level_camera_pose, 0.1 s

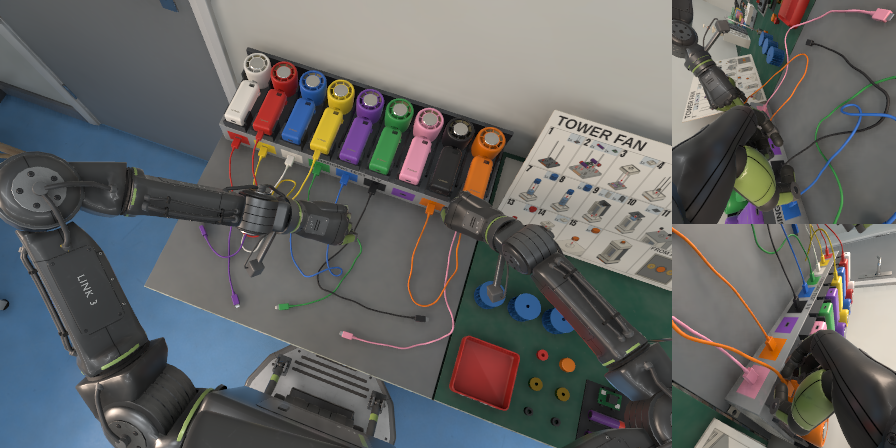R 277 859 311, 31 80 51, -92 12 37, 3, tips 18 33 107, 19 56 108, 7 45 63, -10 42 56, -22 42 51. L -1 846 281, 17 88 45, -94 0 35, 15, tips 17 -26 107, 17 -68 108, 7 -43 74, -10 -40 66, -21 -39 60. Base. Camera 951, 1 95 32, 100 -1 0
R569715328531580551408512537003t500500500i500500500m500500500r500500500l500500500 L500712320517588545406500535015t500500500i500500500m500500500r500500500l500500500 B500500500

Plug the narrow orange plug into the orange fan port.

R569715328532580551408513537001t500510494i501490495m500499501l501499501 Lt500501500l501500499
